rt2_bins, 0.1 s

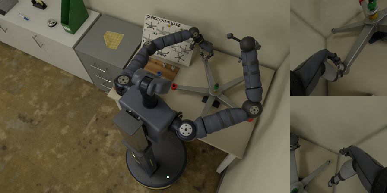R 620 -220 1175, 0 0 -100, 100 0 0, 96, tips 15 -12 123, 21 106 124, 4 106 125, -13 107 122, -28 104 102. L 675 42 889, 0 0 -100, -33 94 0, 20, tips 15 -29 124, 24 -65 125, 6 -65 125, -10 -43 56, -22 -42 51. Base. Camera -302 -423 2300, 29 37 -88, 65 -76 -11

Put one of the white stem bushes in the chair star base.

0 128 128 128 128 128 128 0 128 128 128 128 128 128 128 128 128 128 128 128 128 128 128 128 128 128 128 128 128 193 128 129 128 128 126 128 128 127 128 128 128 128 128 128 128 128 128 128
